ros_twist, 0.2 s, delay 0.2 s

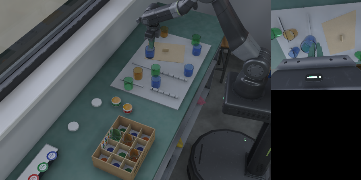R 619 -168 982, 1 -1 -100, -17 -99 1, 5. Base. Camera 311 1194 2066, 20 -66 -72, -96 -28 -1

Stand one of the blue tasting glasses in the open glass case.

twist: {linear: {x: -0.041, y: 0.235, z: -0.002}, angular: {x: 0.01, y: 0.01, z: 0.00}}
gripper: {position: 0.000}
cmd_vel: {linear: {x: 0.000, y: 0.000}, angular: {z: 0.00}}
